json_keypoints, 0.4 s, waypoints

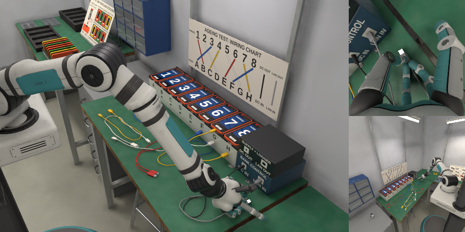R 624 -459 17, 64 -8 -77, -76 9 -64, 6, tips 0 -10 143, 89 -29 145, 8 8 144, -8 8 144, -88 -29 145. Base. Camera 75 -950 861, 42 71 -57, 85 -52 -1
{"arm": {"points": [547.2, -449.4, 108.8, 633.6, -460.0, 25.1, 613.9, -457.5, 8.5], "thumb": [0.0, -10.3, 143.1], "index": [88.8, -28.6, 144.8], "middle": [7.6, 8.3, 143.7], "ring": [-7.8, 8.2, 143.6], "little": [-88.4, -28.8, 144.8]}, "base": [0.0, 0.0, 0.000]}

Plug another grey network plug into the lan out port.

{"arm": {"points": [546.5, -450.1, 127.9, 632.4, -460.5, 43.8, 614.4, -458.2, 28.6], "thumb": [0.0, -9.6, 143.2], "index": [89.7, -29.1, 144.8], "middle": [5.8, 8.8, 143.8], "ring": [-6.0, 8.2, 143.1], "little": [-88.5, -29.0, 144.7]}, "base": [0.1, 0.0, 0.000]}
